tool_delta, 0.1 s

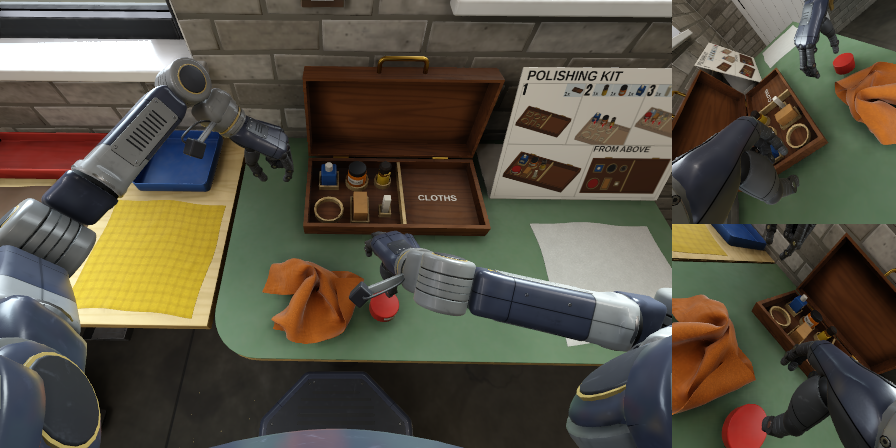R 90 600 253, 0 100 0, -29 0 96, 76, tips 15 1 124, 24 92 125, 7 92 125, -10 41 66, -21 39 59. L -129 534 439, 0 100 0, -100 0 2, 19, tips 15 -23 124, 15 -70 126, 6 -44 74, -10 -40 66, -21 -39 60. Base. Head 0 59. Camera 677, 0 86 52, 100 0 0

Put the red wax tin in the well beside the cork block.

R503477507500500517501t500499500i500500500m500500500r500500500l500500499 L500500500500500500499t500500500i500500500m500500500r500500499l500500499 B500500500
